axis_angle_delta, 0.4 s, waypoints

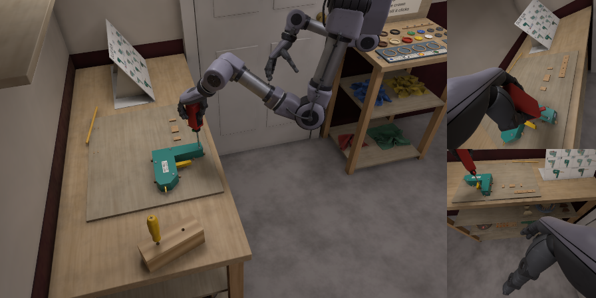R 222 -64 1049, -37 43 -82, 92 6 -39, 96, tips 15 -12 123, 26 105 124, 5 106 125, -16 106 122, -40 102 103. L 491 306 1078, 2 0 -100, -97 23 -2, 34, tips 4 -24 123, 23 -71 125, 5 -75 125, -12 -66 122, -32 -66 109. Base. Camera 133 1263 1846, 19 -71 -68, -97 -23 -4

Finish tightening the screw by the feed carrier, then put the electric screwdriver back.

right position: 0.0 0.0 0.0
left position: -0.1 0.1 0.9; rotation: 0.73 0.61 -0.30 0.6; gripper: 1.9; thumb: 1.9 -5.4 -3.1; index: -0.3 3.5 -1.6; middle: 0.0 2.6 -1.1; ring: 0.0 0.2 -0.1; little: 0.0 0.0 0.0
base: 0.0 0.0 0.0
